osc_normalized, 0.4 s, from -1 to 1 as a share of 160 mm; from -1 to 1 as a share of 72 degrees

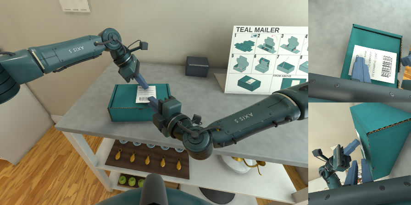R 456 6 102, 84 52 -14, -16 -1 -99, 10. L 568 36 91, 1 -51 -86, -100 -2 0, 0. Base. Head 0 42. Camera 112 0 408, 74 0 -67, 0 -100 0

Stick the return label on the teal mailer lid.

[-0.101, -0.523, 0.110, 0.016, 0.012, 0.135, 0.82, -0.107, -0.001, 0.108, 0.000, 0.000, 0.000, 1.00, 0.000, 0.000, 0.000, 0.000, 0.000]
